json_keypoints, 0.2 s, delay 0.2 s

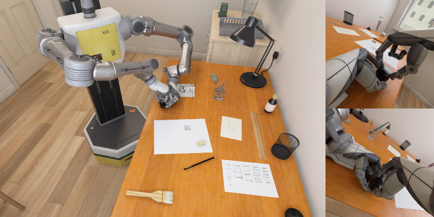R 465 190 47, -1 0 -100, 74 67 0, 33, tips 14 25 134, 26 75 135, 6 73 135, -11 44 64. L 467 196 18, 17 -85 -50, -98 -19 -1, 26, tips 13 -20 134, 20 -74 136, 7 -49 68, -11 -46 60. Camera 1162 -257 801, -60 38 -70, 54 84 -1
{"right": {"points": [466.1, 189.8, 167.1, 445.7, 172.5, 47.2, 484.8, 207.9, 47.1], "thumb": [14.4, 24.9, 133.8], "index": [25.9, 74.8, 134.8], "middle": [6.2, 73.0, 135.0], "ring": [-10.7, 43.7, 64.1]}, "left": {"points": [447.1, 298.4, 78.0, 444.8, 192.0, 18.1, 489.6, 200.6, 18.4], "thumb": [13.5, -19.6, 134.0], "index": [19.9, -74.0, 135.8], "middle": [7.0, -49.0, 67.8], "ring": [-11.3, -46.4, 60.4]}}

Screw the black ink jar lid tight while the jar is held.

{"right": {"points": [464.8, 190.4, 167.0, 446.4, 190.0, 46.9, 484.7, 192.1, 47.2], "thumb": [15.3, 41.3, 130.8], "index": [24.7, 67.4, 133.3], "middle": [6.0, 64.3, 132.1], "ring": [-10.7, 44.7, 61.1]}, "left": {"points": [447.7, 298.5, 78.2, 454.0, 193.8, 18.2, 481.6, 199.1, 18.4], "thumb": [8.6, -57.0, 122.9], "index": [21.3, -42.6, 124.0], "middle": [7.0, -49.0, 67.9]}}
